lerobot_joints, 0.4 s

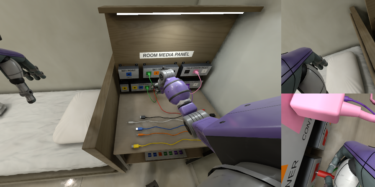R joints 43 26 2 79 23 -86 123, 569 -369 863, 63 42 -65, -30 -64 -71, 0, tips 16 36 107, 18 55 109, 7 46 62, -10 43 56. L joints 98 45 -50 122 63 -107 61, 467 153 1187, 0 0 -100, -100 0 0, 96, tips 15 12 123, 21 -106 124, 4 -106 125, -13 -107 122. Torso joints 484. Base. Head -27 46. Camera 130 -36 1376, 62 -31 -72, -45 -89 0
{"right_j1.pos": 43.1, "right_j2.pos": 25.9, "right_j3.pos": 2.2, "right_j4.pos": 79.1, "right_j5.pos": 22.9, "right_j6.pos": -85.8, "right_j7.pos": 123.3, "right_grip.pos": 0, "right_thumb_x.pos": 16.4, "right_thumb_y.pos": 35.5, "right_thumb_z.pos": 106.9, "right_index_x.pos": 18.4, "right_index_y.pos": 55.3, "right_index_z.pos": 109.5, "right_middle_x.pos": 6.8, "right_middle_y.pos": 45.5, "right_middle_z.pos": 62.2, "right_ring_x.pos": -10.0, "right_ring_y.pos": 43.2, "right_ring_z.pos": 55.8, "left_j1.pos": 97.9, "left_j2.pos": 45.0, "left_j3.pos": -49.8, "left_j4.pos": 121.6, "left_j5.pos": 63.0, "left_j6.pos": -107.4, "left_j7.pos": 60.6, "left_grip.pos": 100, "left_thumb_x.pos": 15.1, "left_thumb_y.pos": 12.0, "left_thumb_z.pos": 123.1, "left_index_x.pos": 21.1, "left_index_y.pos": -105.7, "left_index_z.pos": 124.2, "left_middle_x.pos": 4.0, "left_middle_y.pos": -106.2, "left_middle_z.pos": 125.3, "left_ring_x.pos": -12.5, "left_ring_y.pos": -106.9, "left_ring_z.pos": 121.5, "t1.pos": 483.9, "forward.pos": 0.0, "left.pos": 0.0, "turn_left.pos": 0.0, "pan.pos": -26.8, "tilt.pos": 45.8}

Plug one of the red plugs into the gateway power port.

{"right_j1.pos": 44.7, "right_j2.pos": 25.8, "right_j3.pos": 1.8, "right_j4.pos": 77.1, "right_j5.pos": 22.7, "right_j6.pos": -85.1, "right_j7.pos": 122.8, "right_grip.pos": 0, "right_thumb_x.pos": 20.7, "right_thumb_y.pos": 60.0, "right_thumb_z.pos": 89.9, "right_index_x.pos": 24.6, "right_index_y.pos": 31.0, "right_index_z.pos": 90.2, "right_middle_x.pos": 6.8, "right_middle_y.pos": 45.5, "right_middle_z.pos": 62.3, "right_ring_x.pos": -9.9, "right_ring_y.pos": 43.6, "right_ring_z.pos": 55.3, "left_j1.pos": 97.8, "left_j2.pos": 44.9, "left_j3.pos": -49.9, "left_j4.pos": 121.3, "left_j5.pos": 62.8, "left_j6.pos": -107.2, "left_j7.pos": 60.4, "left_grip.pos": 100, "left_thumb_x.pos": 15.1, "left_thumb_y.pos": 12.0, "left_thumb_z.pos": 123.1, "left_index_x.pos": 21.1, "left_index_y.pos": -105.7, "left_index_z.pos": 124.2, "left_middle_x.pos": 4.0, "left_middle_y.pos": -106.2, "left_middle_z.pos": 125.3, "left_ring_x.pos": -12.5, "left_ring_y.pos": -106.9, "left_ring_z.pos": 121.5, "t1.pos": 484.1, "forward.pos": 0.0, "left.pos": 0.0, "turn_left.pos": 0.0, "pan.pos": -26.7, "tilt.pos": 45.8}
